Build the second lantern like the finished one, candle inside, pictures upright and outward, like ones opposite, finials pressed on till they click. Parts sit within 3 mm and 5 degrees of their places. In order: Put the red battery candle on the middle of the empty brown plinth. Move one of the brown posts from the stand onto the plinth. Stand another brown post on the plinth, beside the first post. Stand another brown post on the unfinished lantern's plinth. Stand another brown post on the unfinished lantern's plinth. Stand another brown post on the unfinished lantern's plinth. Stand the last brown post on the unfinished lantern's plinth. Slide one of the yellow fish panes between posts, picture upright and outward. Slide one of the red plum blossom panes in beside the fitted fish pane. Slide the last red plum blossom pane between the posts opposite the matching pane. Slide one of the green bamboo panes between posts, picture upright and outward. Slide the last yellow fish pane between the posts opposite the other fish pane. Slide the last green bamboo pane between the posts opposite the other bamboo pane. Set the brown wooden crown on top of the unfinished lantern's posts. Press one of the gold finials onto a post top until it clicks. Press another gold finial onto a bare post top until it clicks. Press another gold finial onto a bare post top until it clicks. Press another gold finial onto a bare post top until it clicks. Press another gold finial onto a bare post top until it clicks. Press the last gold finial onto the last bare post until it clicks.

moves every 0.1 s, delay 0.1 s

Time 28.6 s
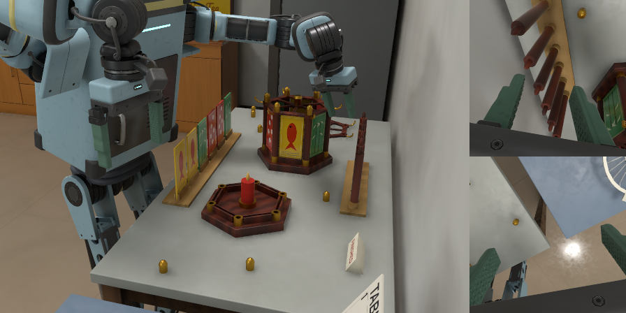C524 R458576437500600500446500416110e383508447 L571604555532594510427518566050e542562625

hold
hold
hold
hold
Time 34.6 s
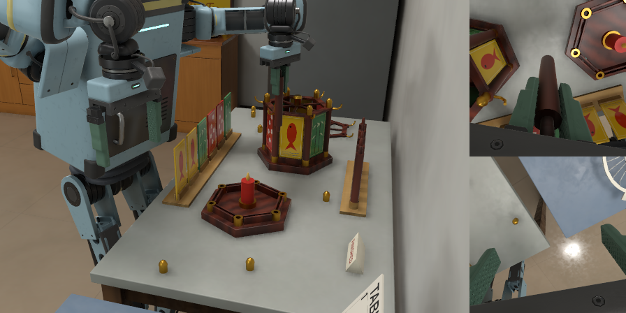C524 R458576437500600500446500416110e383508447 L528595570501600501427501431021e539555644

L455528463499494500500e505513449
L455529462500495501500
L456527461499495500500
L457528461499494500500
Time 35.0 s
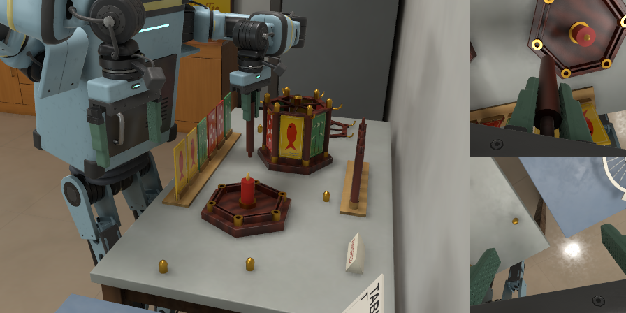C524 R458576437500600500446500416110e383508447 L506609552501600501434501425021e541563615

L458528460499494500500
L460528461499495500500
L469526468499496500500
L479522477500497500500
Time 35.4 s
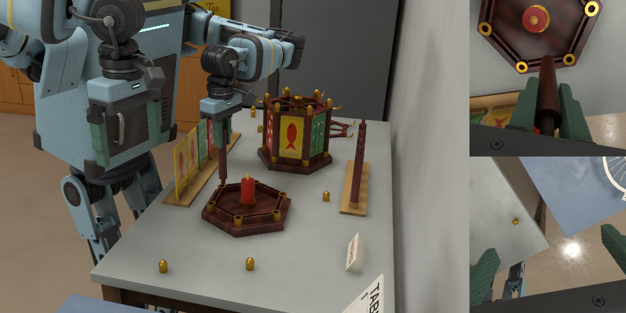C524 R458576437500600500446500416110e383508447 L490620537501600500440501420021e537570597

L489512488
L497504497
hold
hold
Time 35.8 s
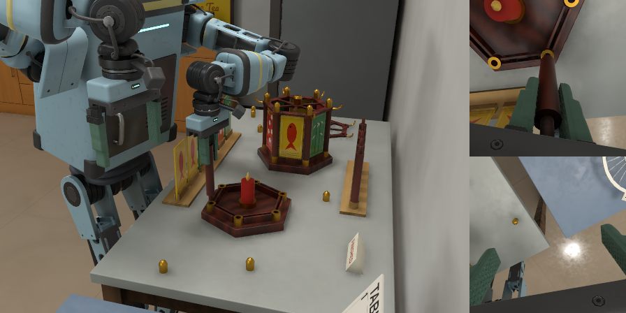C524 R458576437500600500446500416110e383508447 L484626530501600500442501418021e533574589

hold
L501502499500499501500
L502504499
L503505500500500501500
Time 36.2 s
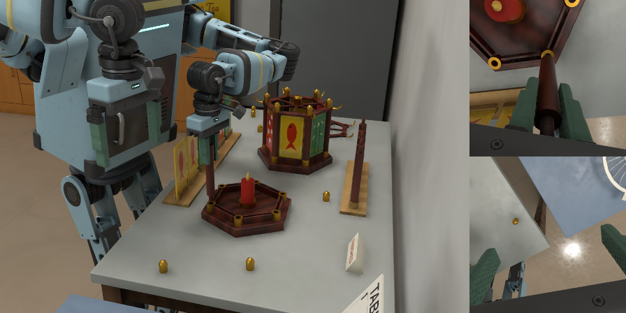C524 R458576437500600500446500416110e383508447 L484626530500600500442500418021e533574590

L502505500
L501505500
L500505500
L500506500
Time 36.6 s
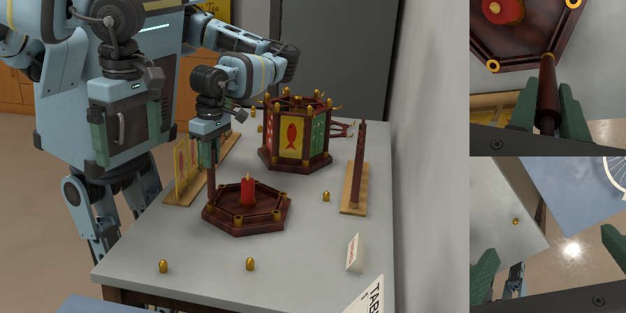C524 R458576437500600500446500416110e383508447 L485629530499600500442500418021e533576591

L500506500
L500505500
L500505500
L500506500e500499499
